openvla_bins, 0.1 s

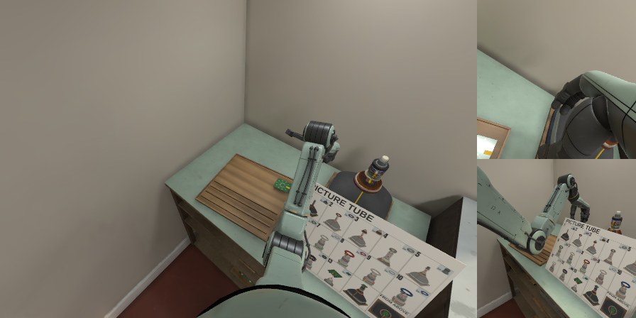R 303 16 839, 0 69 72, 72 -51 48, 65, tips 20 14 148, 31 98 150, 9 98 150, -13 48 80. Base. Camera 819, 0 -69 -72

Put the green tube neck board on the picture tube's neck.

115 135 140 129 122 122 144 128 128 128 128 128 128 128 128 128 128 128 128 128 128 128
